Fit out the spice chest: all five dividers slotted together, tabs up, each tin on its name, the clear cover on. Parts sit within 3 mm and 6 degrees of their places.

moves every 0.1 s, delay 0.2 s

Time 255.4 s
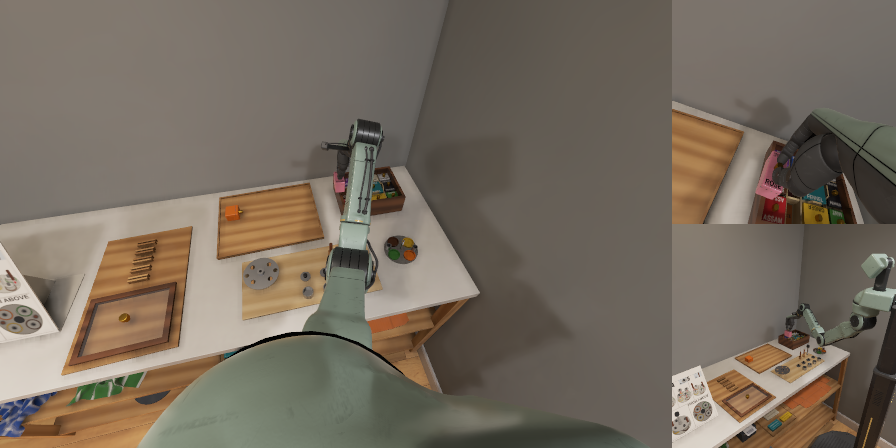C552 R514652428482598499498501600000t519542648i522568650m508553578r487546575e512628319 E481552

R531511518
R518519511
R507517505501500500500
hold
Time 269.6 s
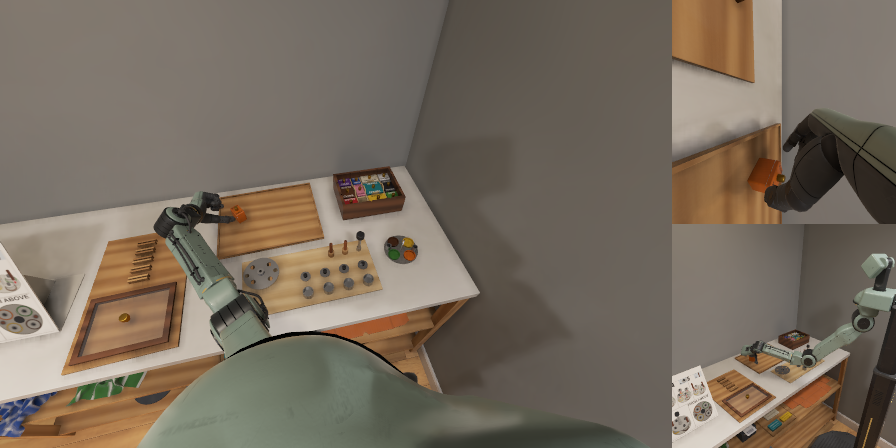C552 R400678401552570548432500574042t519514649i520598650m508553590r487548580e451641290 E481552

hold
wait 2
R500488500t500504500i500497500
R501475501499501501500t500507500i500493500
R503469503494508507500t500510500i500490500
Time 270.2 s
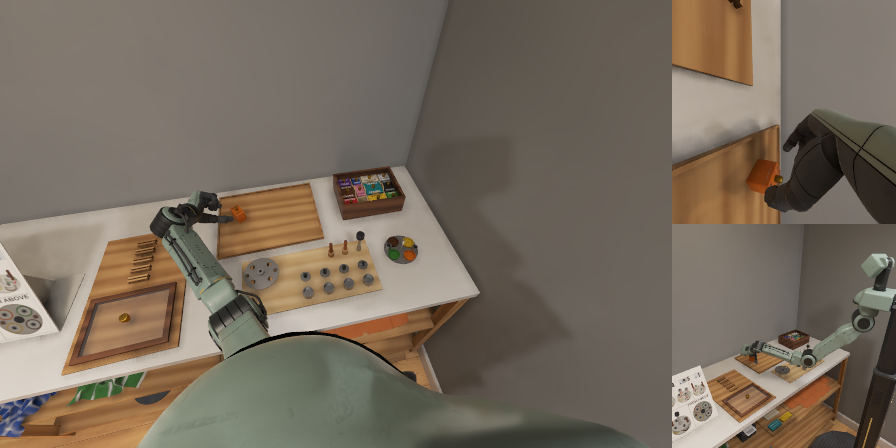C552 R400676401553570548432500574041t519515649i520597650m508553590r487548580e450641290 E481552

R506472505489515514500t500511500i500489500
R510478508487518518500t500510500i500489500
R515486511488518520500t500510500i500494500
R517493511489519521500t500503500i500494500
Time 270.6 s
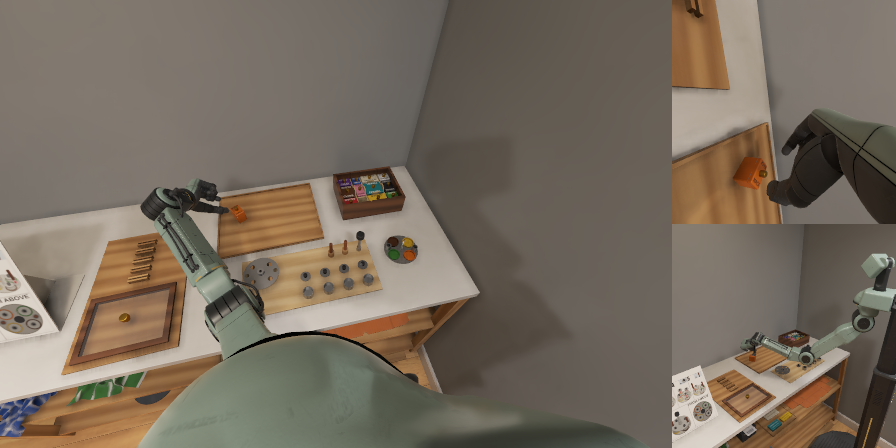C552 R401665402547582533444499583025t519526649i520586650m508553589r487548580e449634298 E481552

R519498510490519521500t500503500
R519500510492519522500i501495499
R519504510494519523500t501508498i502491498m500500497r500500497
R519509508496518523500t500501500i500500499m500500501r499500500
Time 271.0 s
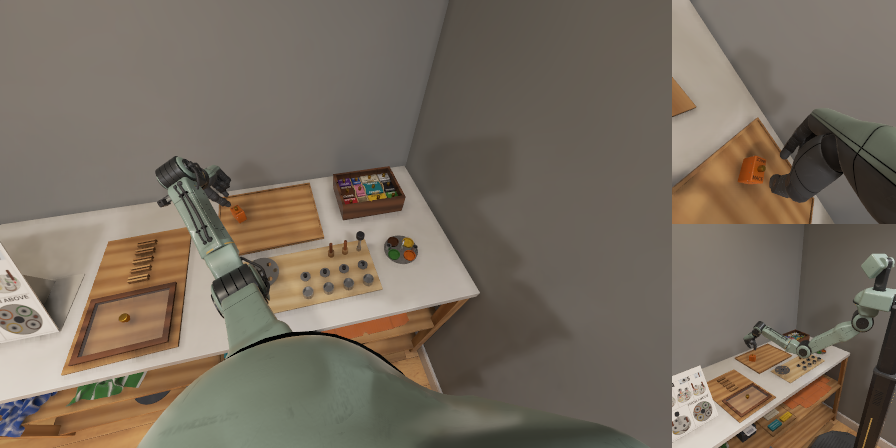C552 R408663405524597507470500596015t519532649i520579650m508553589r487548580e454631305 E481552

R517514507498518522500i499503500m500500501r500500501
R512519504499514517500i499505501
R507521502500509512500t500499500
R502514501500505506500
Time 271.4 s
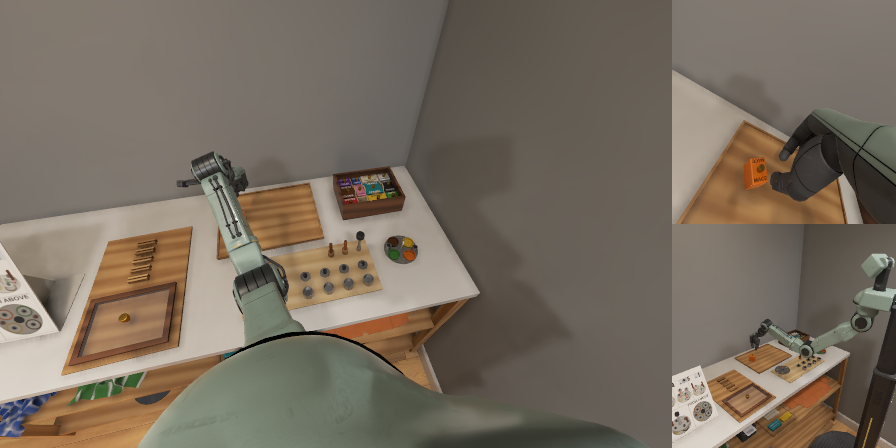C552 R414668408491600500498500600012t520534649i521578649m508553590r486548580e463637305 E481552

hold
R500500500
hold
R499501500t500502500i500499500
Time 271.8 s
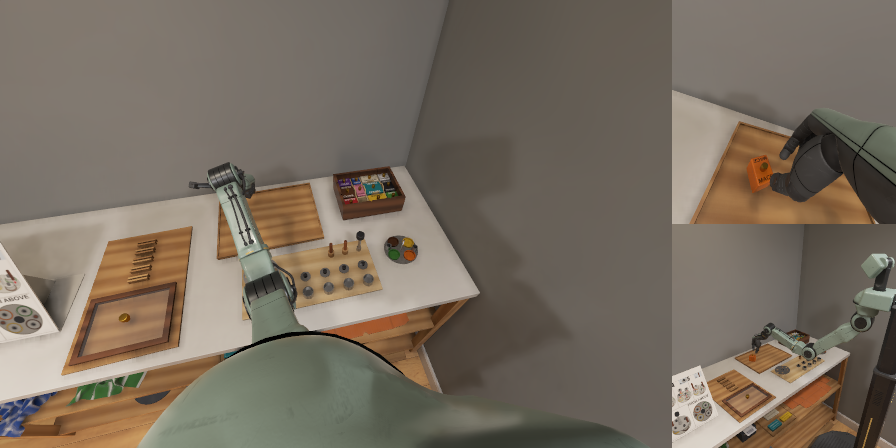C552 R415673408483599500504500600013t520533649i521579650m508553590r487548580e465639303 E481552

R493506500t500505500i500496500
R487511500501500500500i500496500
R487512500t500504500i500495500
R491510500t500504500i501495500
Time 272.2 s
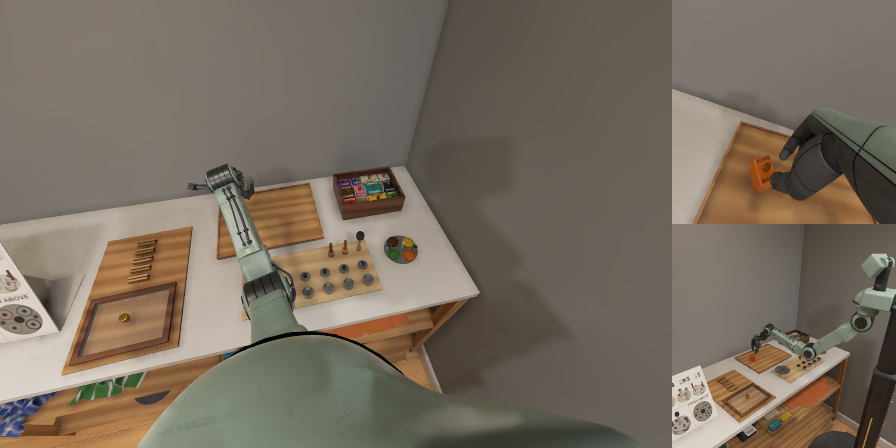C552 R411676409483599501504500600007t520538649i521576650m508553590r487548580e464638303 E481552

R497507500t500504500i501495500
R500504500t500504500i501495500
Rt500504500i500495500
R500501500t500502499i500498499
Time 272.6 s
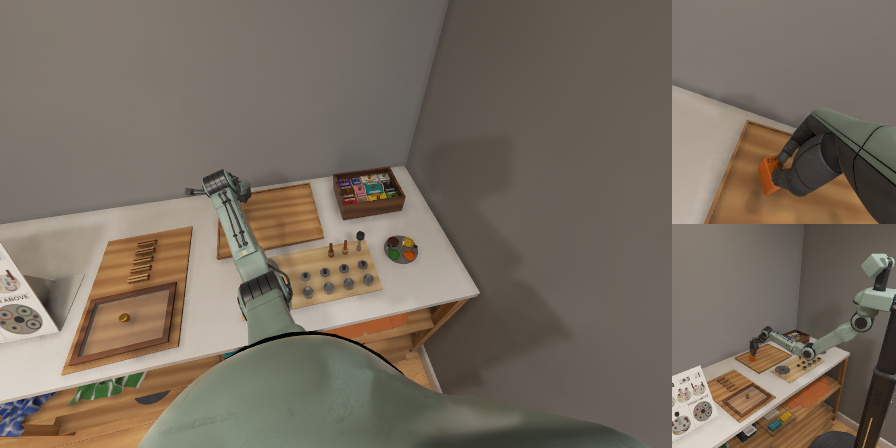C552 R409679409483599501504499600002t520541649i522571650m508553590r487548580e463638303 E481552

Rt500509497i501492497m500500497r500500497
Rt501515495i502486495m500499496r500500496
Rt502517494i503484494
Ri503483494m500500496r500500496
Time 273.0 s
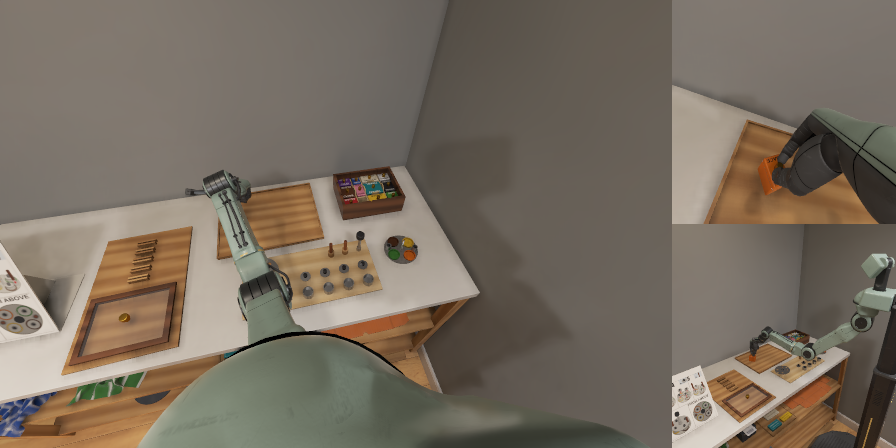C552 R409679409483599501504499600000t520542648i522569650m508553587r487548578e463638303 E481552

Rm500500496
Rm500500496r500500497
Rm500500496r500501497
hold
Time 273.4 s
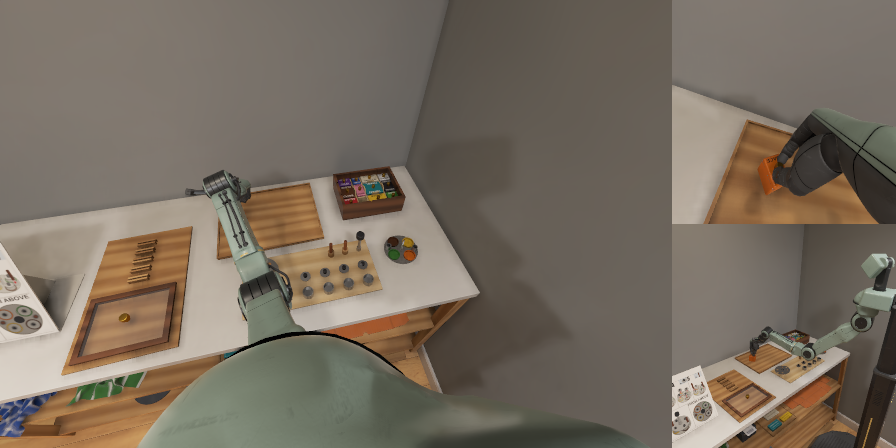C552 R409679409483599501504499600000t520543648i522569650m508552582r487549573e463638303 E481552

Rt502516495m500500497r500498501
Rr500498501
hold
Rr500498501
hold
Rr500498502
hold
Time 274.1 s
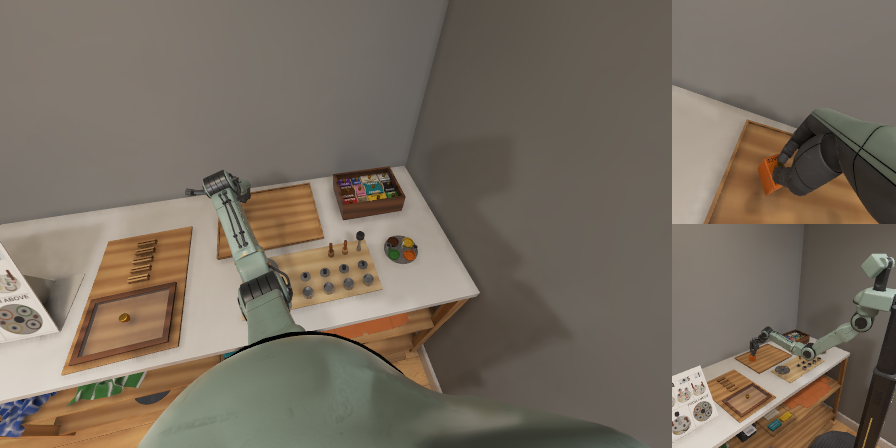C552 R409679409483599501504499600000t520543648i522569650m508552579r487545575e463638303 E481552

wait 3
R500486500
R500469500
R500452500
R503445500
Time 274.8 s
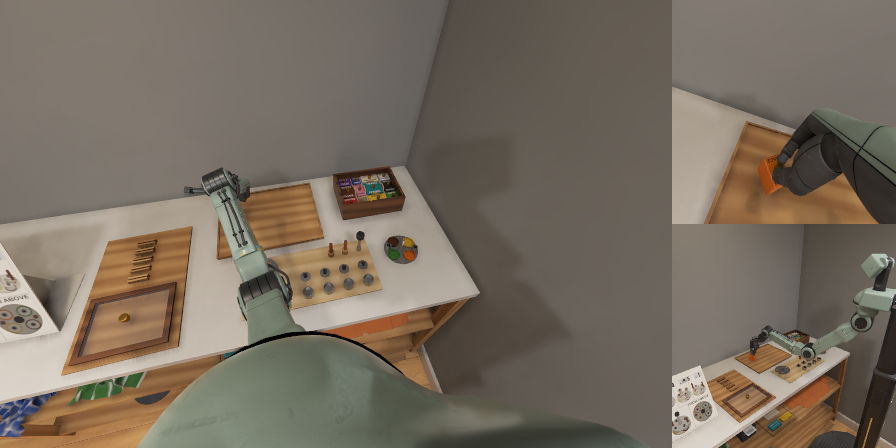C552 R410670409483599501504499600000t520543648i522569650m508552579r487545575e462637304 E481552

R516448502500502500500
R532460503499504500500
R548478505499506500500
R559494506499508500500
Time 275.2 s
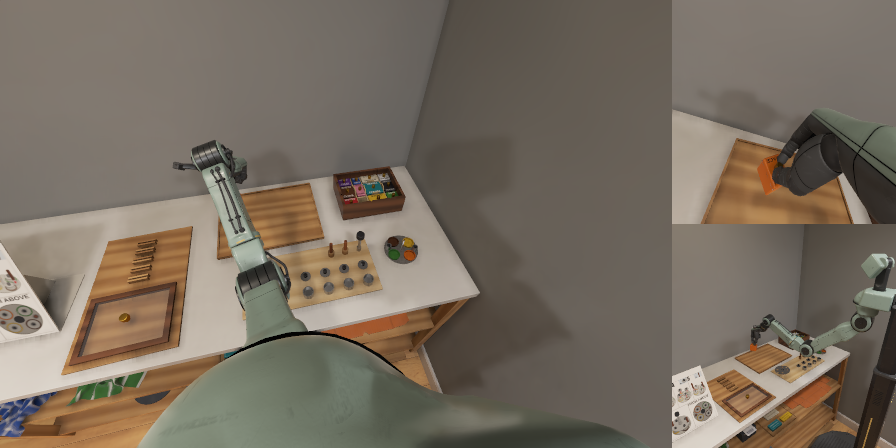C552 R417652409483598502507499600000t520543648i522569650m508552579r487545575e463634308 E481552

R564501506499509500500
R563501506500510500500
R562501506500510500500
R562501506500510499500
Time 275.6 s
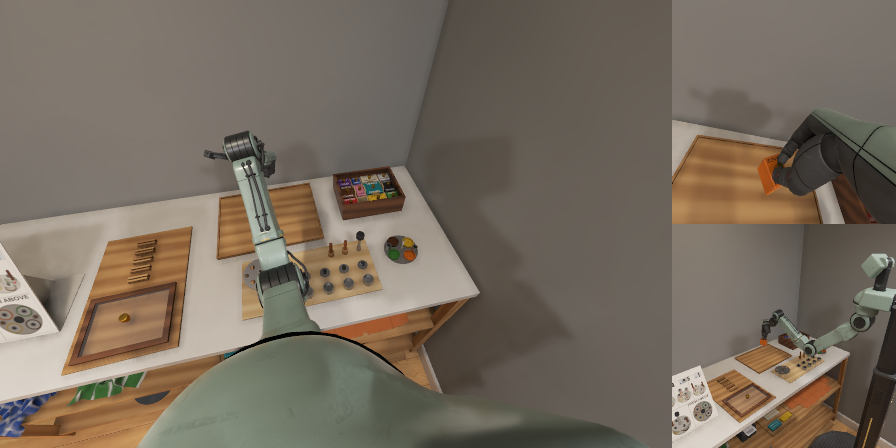C552 R443650412483598504521499598000t520543648i522569650m508552579r487545575e475638308 E481552

R563501506500511499500
R562501505500511499500
R562501505499511500500
R562501506499511500500
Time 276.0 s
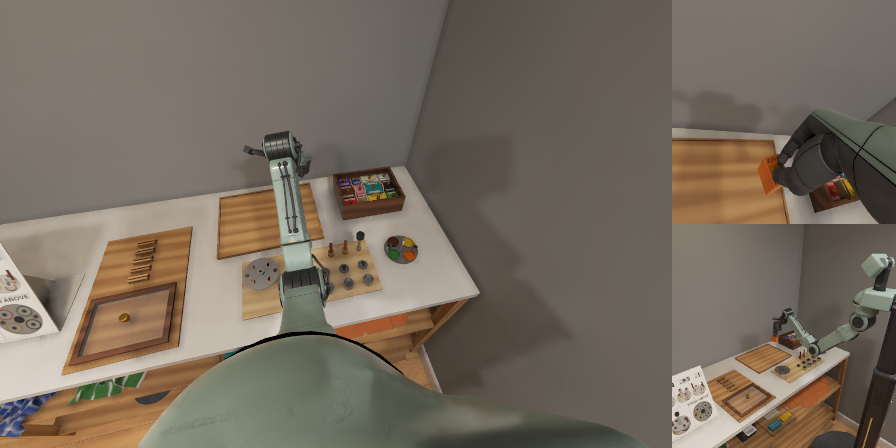C552 R474651415484598507538499593000t520543648i522569650m508552579r487545575e486640308 E481552

R562501506500511499500
R561501505500510499500
R561501505500509499500
R562501506500509499500
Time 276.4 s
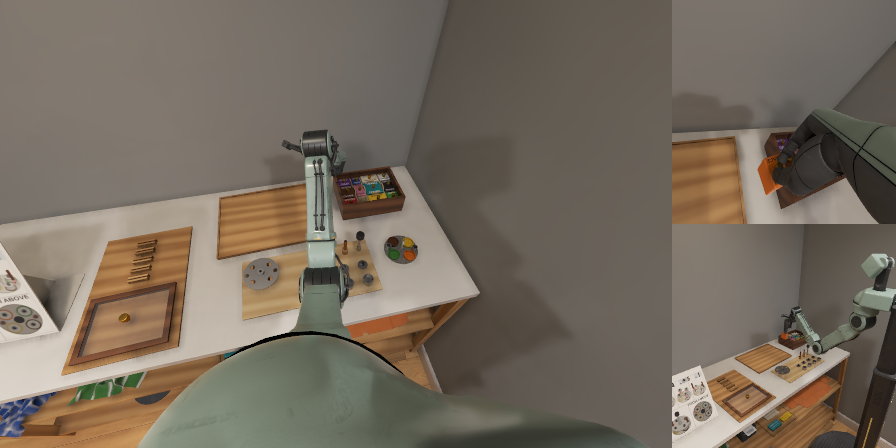C552 R499651417485598509551500586000t520543648i522569650m508552579r487545575e497640310 E481552

R559503506500508500500
R553506505501506500500
R535514503501504499500
R517518501
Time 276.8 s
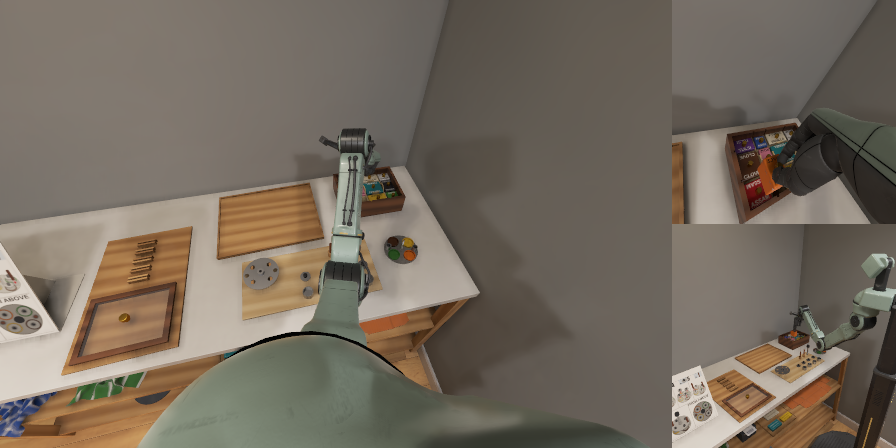C552 R525653419486598510560500580000t520543648i522569650m508552579r487545575e507638311 E481552

R505513500500501499500
hold
R499500500
hold
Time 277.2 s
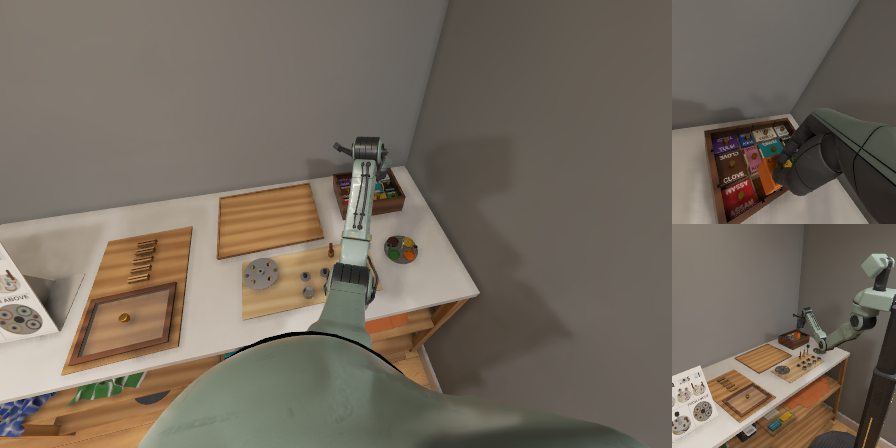C552 R530658420487599511562500579000t520543648i522569650m508552579r487545575e509639310 E481552

R500500500
R499503501499498499500
R498506502498497497500
R498508502
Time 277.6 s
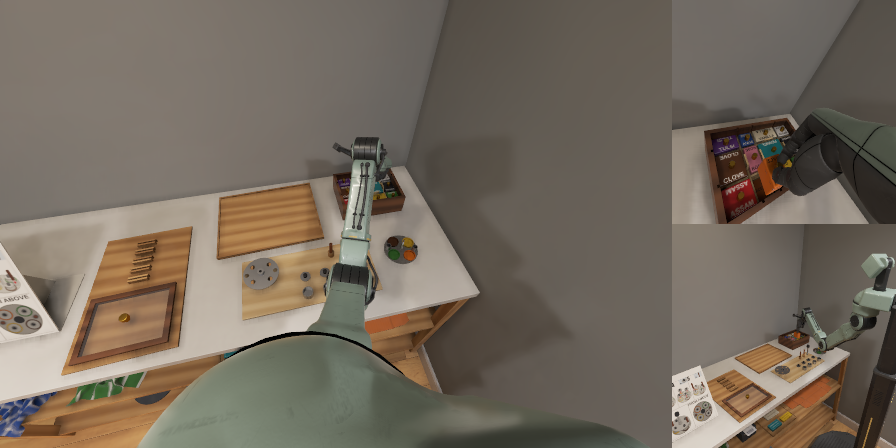C552 R529659420487599510561500579000t520543648i522569650m508552579r487545575e509639310 E481552

R499509500
R500511498
R501513498
R501515498
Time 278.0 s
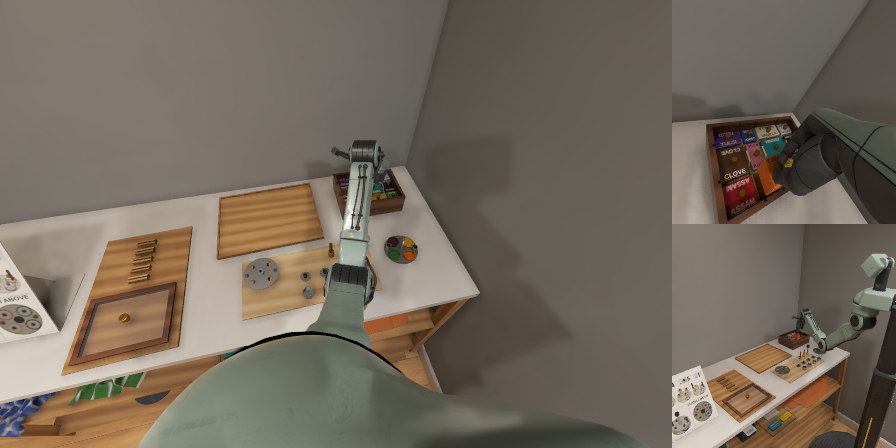C552 R529663420489599509560499580000t520543648i522569650m508552579r487545575e508640309 E481552

R500516498
R500518498
R500519500
R500519501
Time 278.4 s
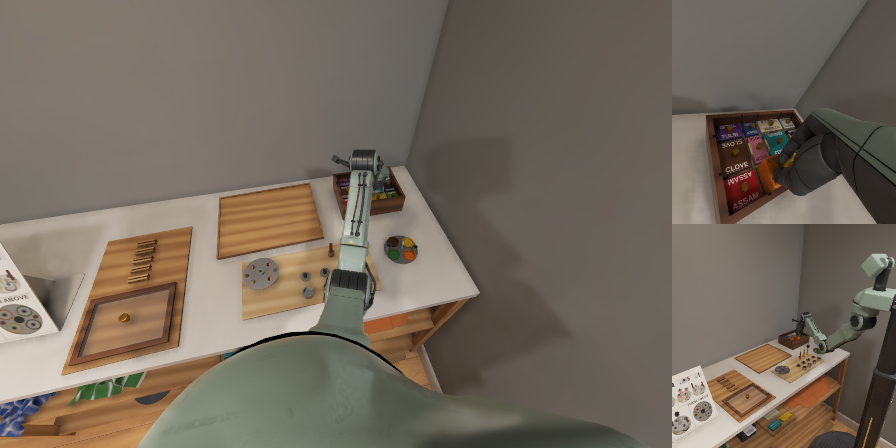C552 R529670419489599509560500580000t519543648i522569650m508552579r487545575e508642307 E481552

R500517501
R500513500
R500507499
R500503499
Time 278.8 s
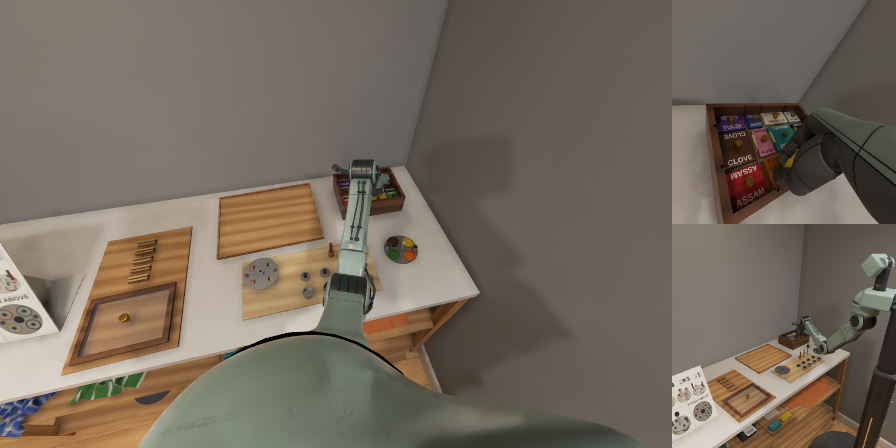C552 R529678420489599509560500580000t519543648i522569650m508552579r487545575e508643305 E481552

R500500500
hold
hold
R499500500500499500500t502512497i502488496r500499501
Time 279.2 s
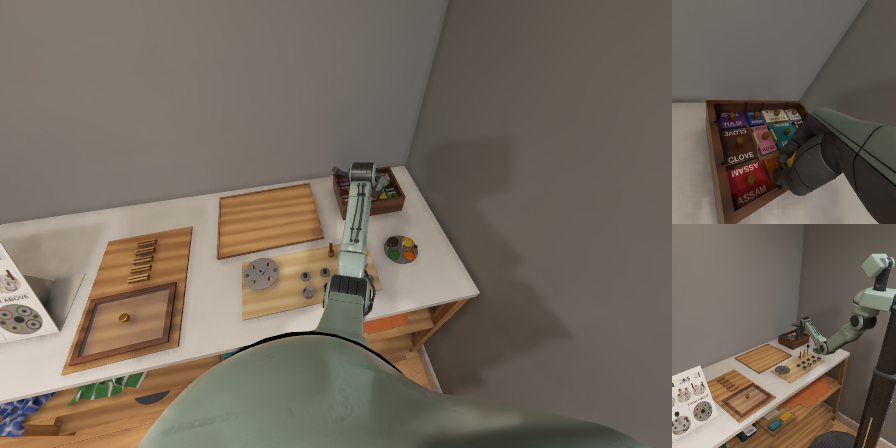C552 R529679420489599509560499580000t519543648i522569650m508552579r487545575e508644305 E481552

Rt501504499i501496499
R500499500t500499500i500501500r500501500
R500497500r500501499
R500495500t500499500i500501500
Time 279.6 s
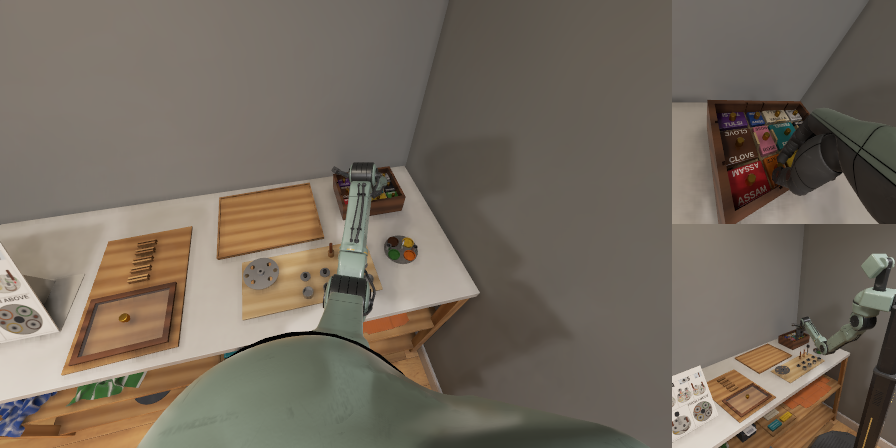C552 R529679420489599509559499581001t519541649i522570650m508552579r487545575e508644305 E481552

R500492500
R500486500t500497500i499503500m500500501
R500480500t500494500i499507500m500500503r500501502
R500473500t500494500i499507500m500500506r500502503
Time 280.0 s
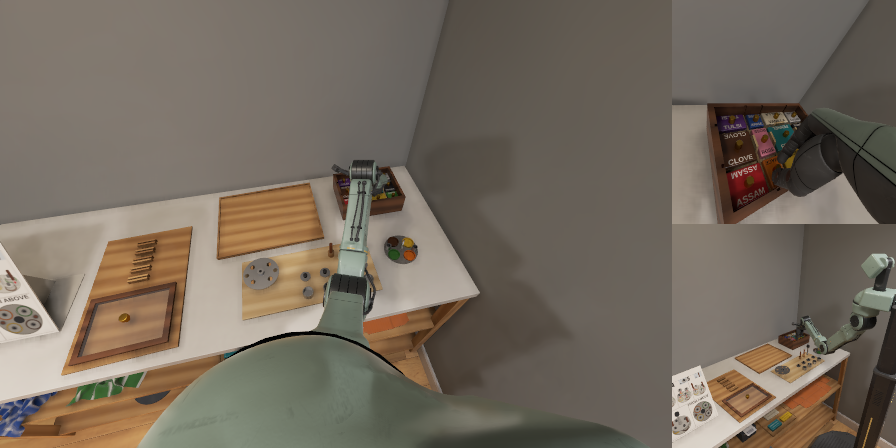C552 R529675420489599509559499581002t519540649i522571650m508552579r487545575e508643306 E481552

R500469499t500495500i499505500m500500506r500502504
R500471500m500500506r500502503
R500478500i499501500m500499504
R500488500m500500503
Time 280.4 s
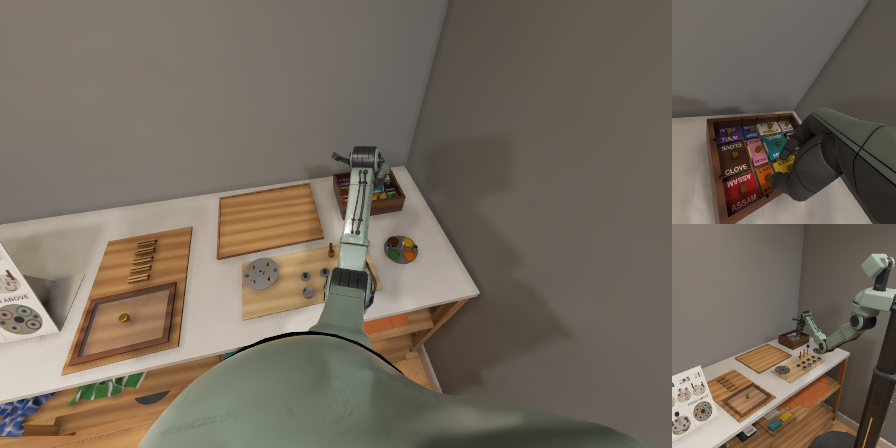C552 R529661420489599509559499581012t519534649i521578650m508552587r487548579e508640309 E481552

Rm500501502
hold
hold
hold
Rt500495501i500507501m499500505
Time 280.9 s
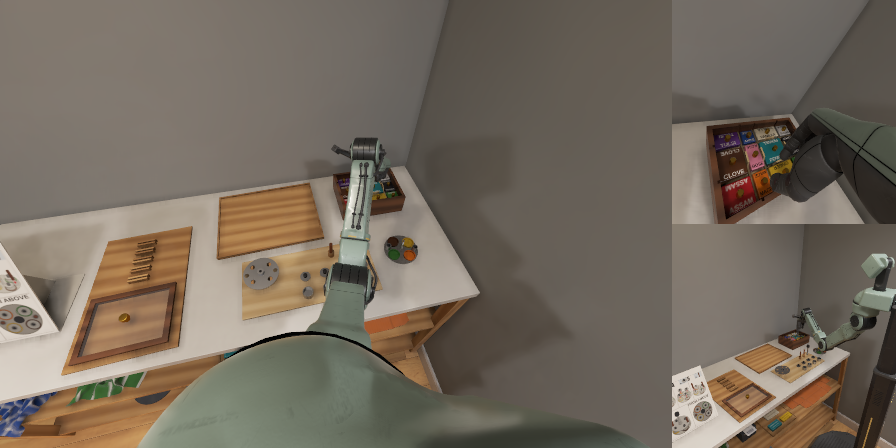C552 R529659420489599509559499581013t519533649i520579650m508552589r487548580e509639310 E481552

Rt500481503i499522503m498506527
Rt500468502i506535501m498532551
Rt501463499i506535498m500561552
Rt501471496i505523496m502564531
Ri506512497m501538508
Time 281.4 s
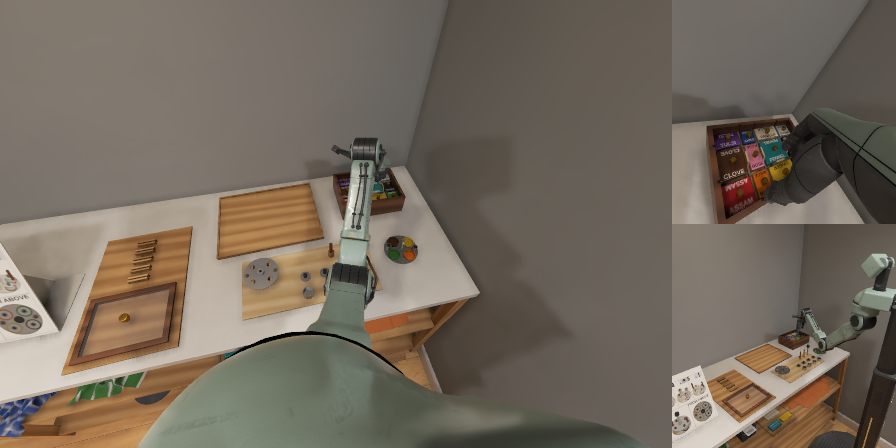C552 R529659420489599509559499581075t519503651i525613652m507582641r487548580e509639310 E481552

Rm501519500
hold
R498500498t500501500i501501499m500496500
R487500491500499500500t500505501i501497499m500489500
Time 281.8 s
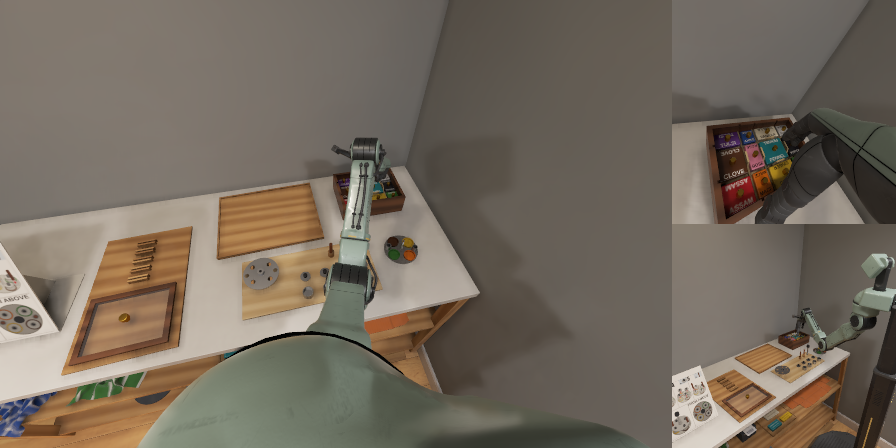C552 R529659420489599509559499581115t520487648i530621650m508624650r487548580e509639310 E481552

R473501483500498500500t500508501i501494499m500488500
R459501476500497499500t499510501i500492499m500490500
R450501470499496499500t499510500i500492499m500490500
R446502467499494500500t500510500i500491500m500489500
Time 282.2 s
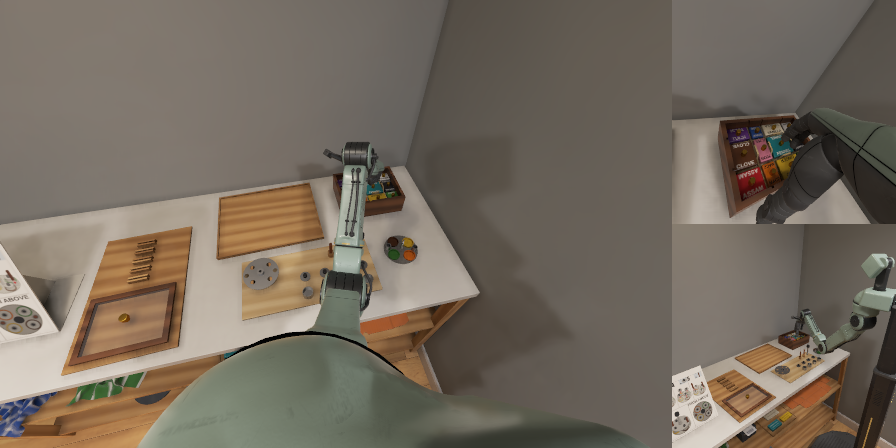C552 R515660411490599509556499583095t520497649i531613650m508610650r487548580e503644305 E481552

R446502467499493500500t500511500i500490500m500489500
R446502467498493499500t500511500i500489500m500489500
R445501467498493499500t500511500i500489500m500489500
R445502466499492500500t500510500i500489500m500489500
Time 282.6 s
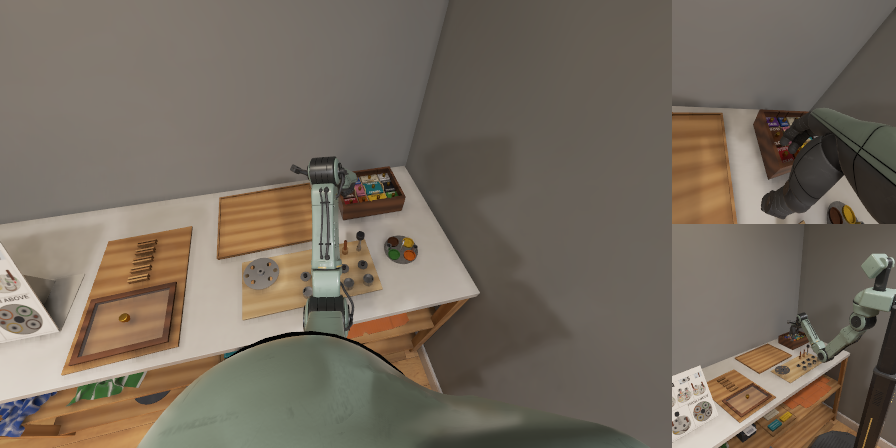C552 R495660398490599507549499587072t519509649i531601650m508598650r487548580e494652294 E481552

R446502466499492500500t500510500i500489500m500495500
R445502466498492499500t500510500i500495500m500495500
R445501467498491499500t500508500i500495500
R445502467498491499500t500501500m500496500
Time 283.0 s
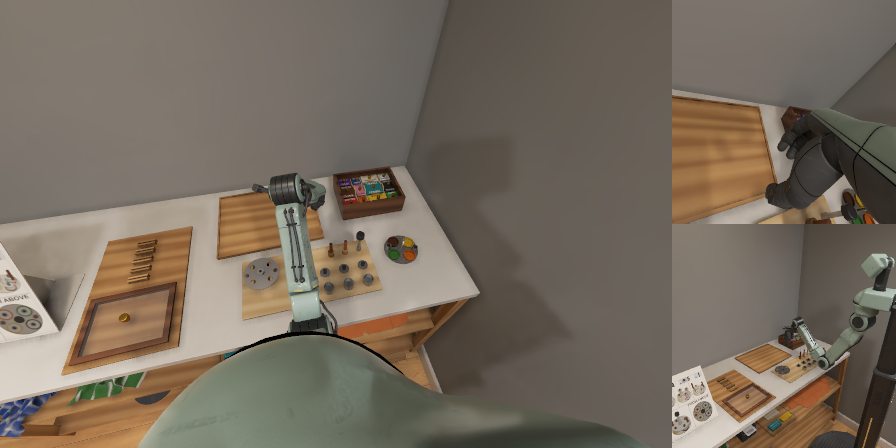C552 R471661383491599505539499592048t519521649i531589650m508588650r487548580e485657284 E481552

R445502467499491499500t500499500i500499500m501500500
R445501467499490500500t500502500i500499500
R445501466499490500500t500507499i500497499m500498499r500500499
R445502466499491499500t500502500i500499500m499500500r500501500
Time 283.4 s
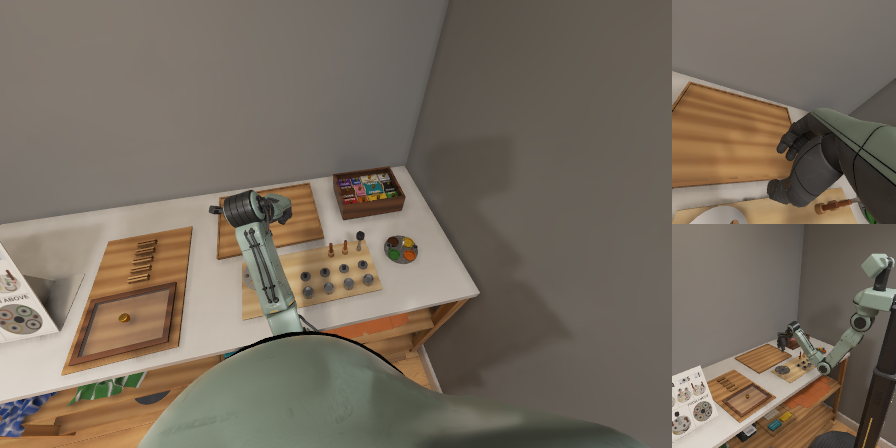C552 R447662369493600503526499597044t519523649i531587650m508586650r487548580e478659277 E481552

R445502467499491499500
R445502467498490499500t500498500r500500501
R446501467499490499500m501501500
R446501467499491499500
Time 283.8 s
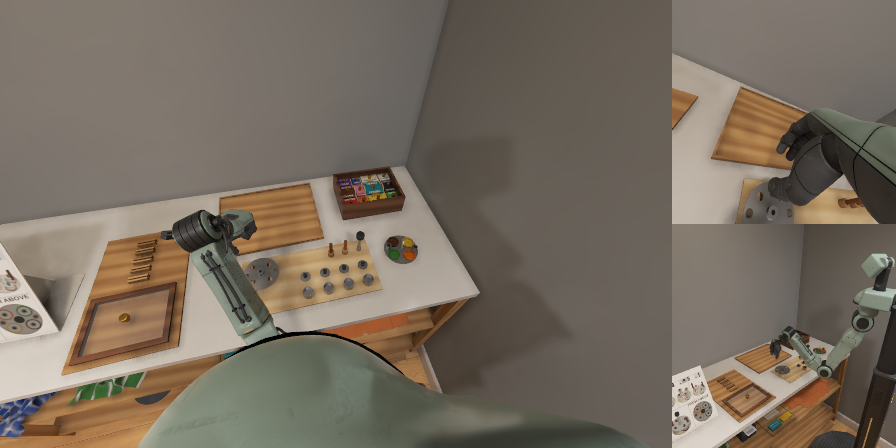C552 R420663352495600501510499600041t519526649i531586650m508586650r487549580e470659271 E481552

R446501467499491499500
R446501467499491500500
R446502467500492500500
R446501466500492499500
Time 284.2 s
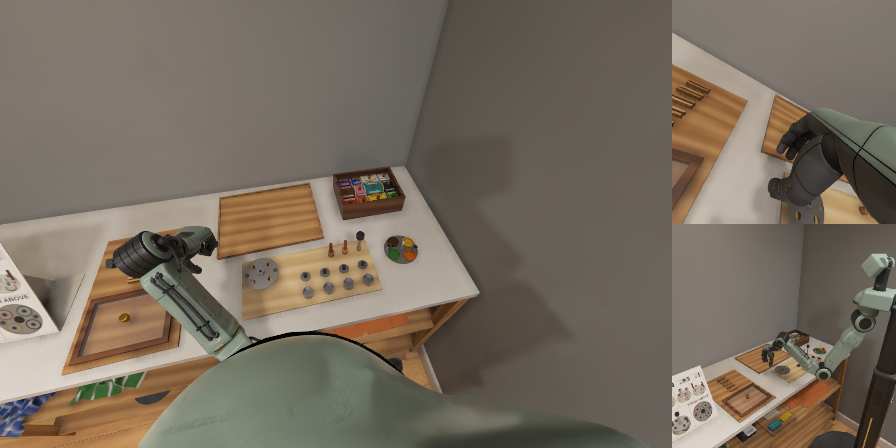C552 R396663337497600500497500600041t519526648i531586650m509586650r487548580e461657267 E481552

R446501466499492499500
R446501467499492500500
R446502467500493500500
R447502467500494500500
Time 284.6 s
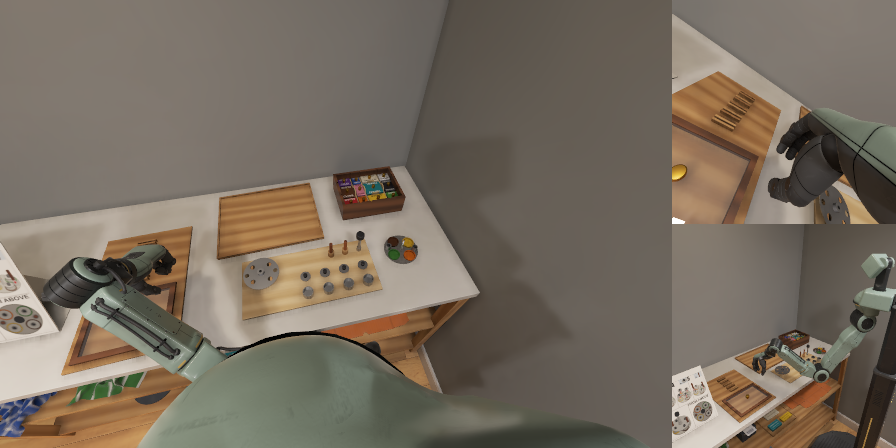C552 R375664324499600500486500599041t519526648i531586650m509586650r487548580e449653263 E481552

R449504468500494500500
R461520476500495500500
R476535485500496501500
R490537494500497501500
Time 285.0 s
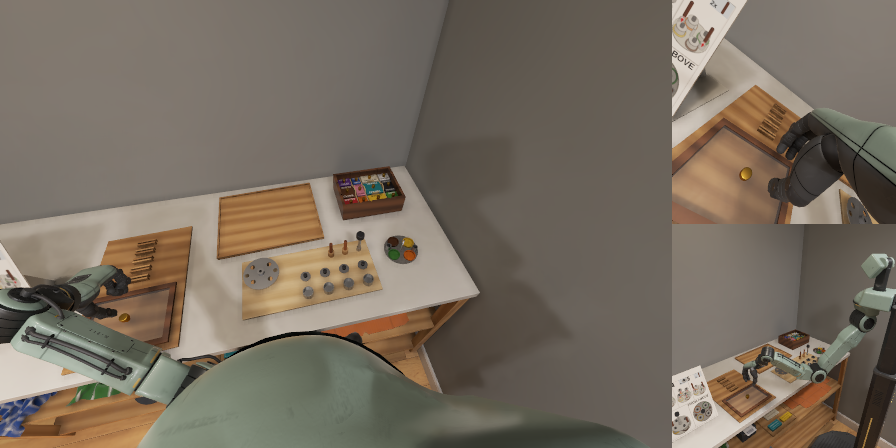C552 R352670310501600500477500597041t519526648i531586650m509586650r487548580e438647258 E481552

R498529499
R501516501
hold
R501500501
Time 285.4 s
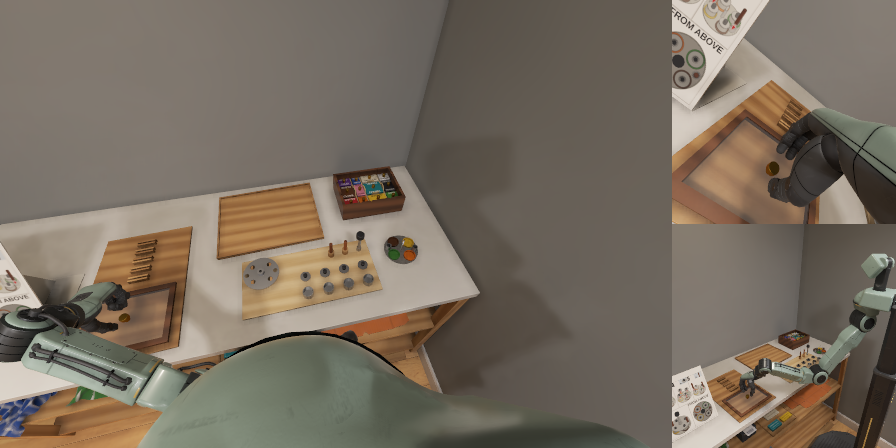C552 R350680308500600500475500597041t519526648i531586650m509586650r487548580e440649256 E481552

hold
hold
hold
hold
R500499501
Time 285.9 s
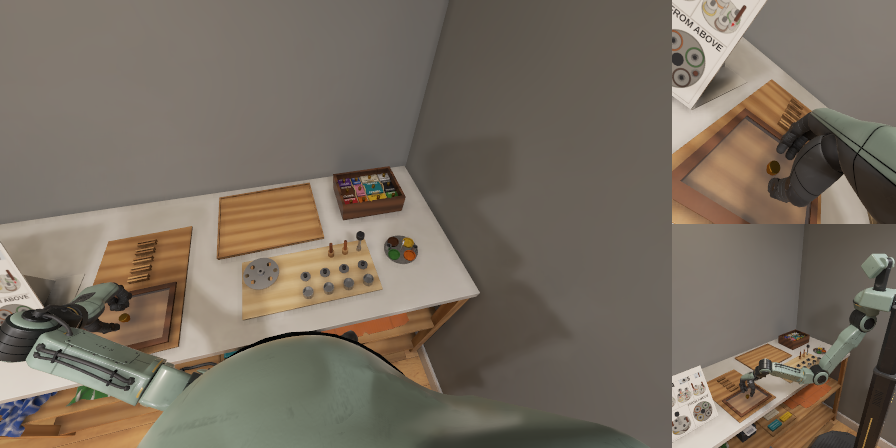C552 R350680309500600500475500597041t519526648i531586650m509586650r487548580e441649256 E481552

hold
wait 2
R499509501t500503500i500497500m500497500
R499516502499501500500t500505500i500495500m500495500
R499516502i500495500
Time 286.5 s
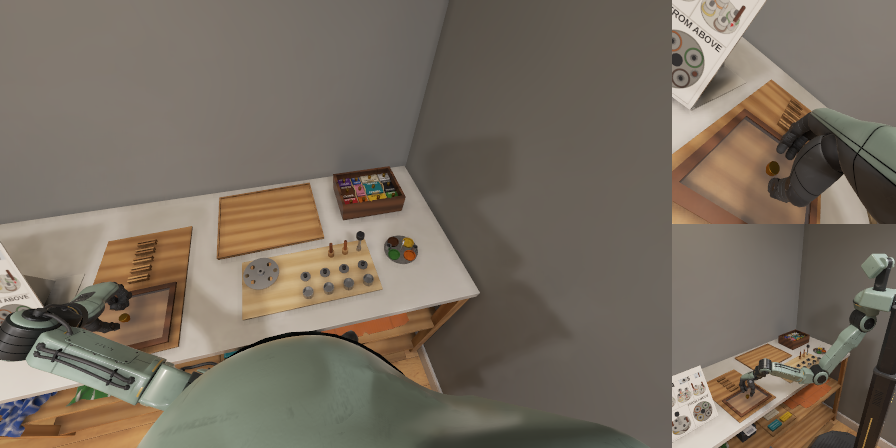C552 R350680309500600500475500597041t519526648i531586650m509586650r487548580e441649257 E481552

R499511501500500500500t500504500i500495500m500495500
R500506500t500503500i500495500m500495500
Rt500503500i500495500m500495500
Rt500504500i500495500m500495500
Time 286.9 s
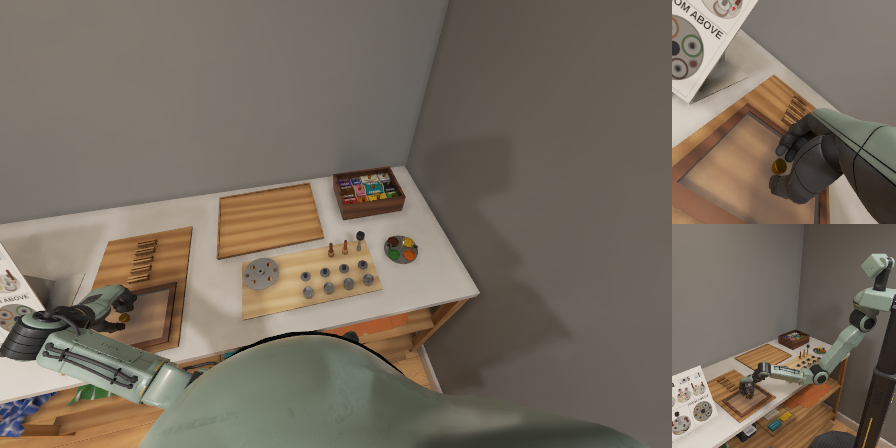C552 R350687310500600500476501597028t520532648i531579650m509579650r487548580e441650257 E481552

Rt500504500i500495500m500495500
Rt500504500i500495500m500495500
Rt500504500i500497500m500495500
Rt500499500i500500499m500495500
